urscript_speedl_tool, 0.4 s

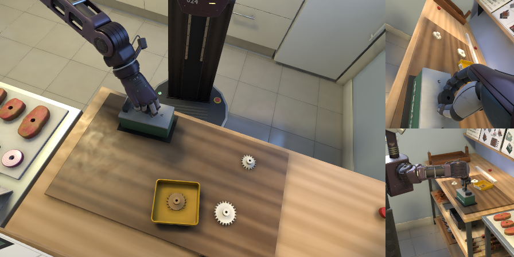R -74 560 365, 1 100 0, 68 -1 -73, 24, tips 13 20 104, 20 56 105, 5 57 105, -9 36 47, -18 35 43. Base. Camera 665, 8 88 47, 100 -9 0

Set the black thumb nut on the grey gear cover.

speedl(in_tool([-0.001, 0.001, 0.012, 0.00, 0.00, 0.00]), a=5)
rq_move(228)
set_thumb([0.000, 0.000, 0.000])
set_index([0.000, 0.000, 0.000])
set_middle([0.000, 0.000, 0.000])
set_ring([0.000, 0.000, 0.000])
set_little([0.000, 0.000, 0.000])
set_base([0.000, 0.000, 0.000])
